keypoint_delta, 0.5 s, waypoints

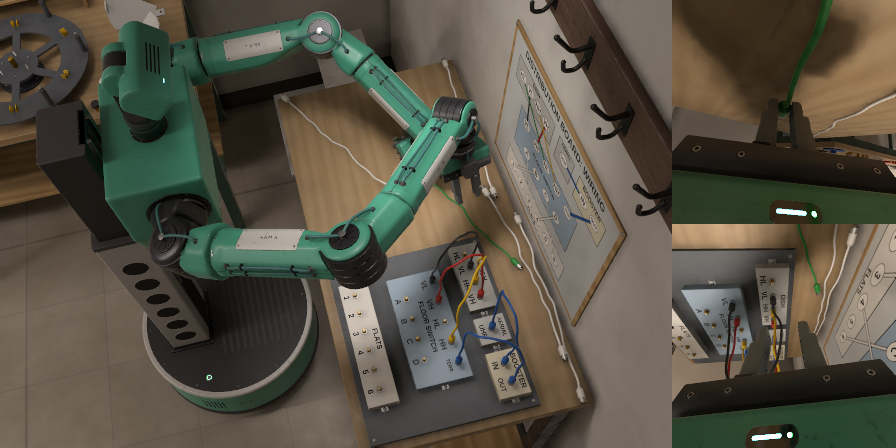R 175 1322 817, 17 94 -31, 91 -3 40, 32. L 42 1519 1106, -40 75 53, -79 1 -61, 14. Base. Camera 1542, -7 87 49, 100 9 0

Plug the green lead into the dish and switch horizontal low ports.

R489631608535469450530471460 L429487637516501513494501494 B500500500
